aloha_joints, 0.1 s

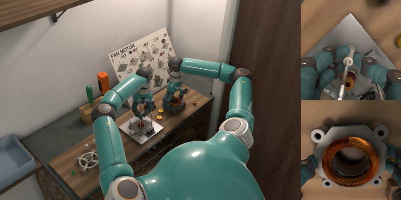R joints 100 78 -64 95 95 -92 -60, 544 -311 48, 0 -1 -100, -18 98 -1, 85, tips 0 -52 145, 12 51 147, -12 51 147. L joints 129 16 -82 57 -82 90 -55, 547 -116 65, 5 5 -100, -54 -84 -7, 1, tips 0 10 145, 12 -9 147, -12 -7 146. Torso joints 369. Base. Camera -371 440 1046, 64 -42 -64, -56 -83 -1
[2.244, 0.276, -1.433, 0.988, -1.434, 1.574, -0.960, 0.01, 0.000, 0.010, 0.145, 0.012, -0.009, 0.147, -0.012, -0.007, 0.146, 1.748, 1.369, -1.125, 1.660, 1.650, -1.605, -1.040, 0.67, 0.000, -0.052, 0.145, 0.012, 0.051, 0.147, -0.012, 0.051, 0.147, 0.369, 0.000, 0.000, 0.000]

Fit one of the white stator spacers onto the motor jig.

[2.236, 0.276, -1.436, 0.995, -1.440, 1.564, -0.956, 0.05, 0.000, 0.014, 0.145, 0.012, -0.013, 0.146, -0.012, -0.013, 0.147, 1.747, 1.370, -1.125, 1.660, 1.651, -1.604, -1.041, 0.56, 0.000, -0.010, 0.138, 0.012, 0.017, 0.143, -0.012, 0.017, 0.143, 0.369, 0.000, 0.000, 0.000]
